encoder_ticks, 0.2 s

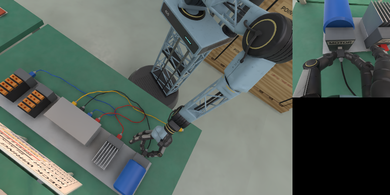R joints -66 64 -13 109 41 -32 92, 575 517 912, 68 18 -71, 31 -95 6, 20, tips 0 -24 175, 30 94 176, 0 20 177, -30 94 176. Torso joints 730. Base. Camera 787 493 1825, -37 -25 -90, -84 50 21
1293,2777,1898,3293,2518,1689,3089,20,0,-24,175,30,94,176,0,20,177,-30,94,176,730,0,0,2048

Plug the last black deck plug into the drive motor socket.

1294,2777,1898,3293,2518,1687,3090,5,0,-5,168,30,95,176,0,-7,165,-30,94,176,730,0,0,2048
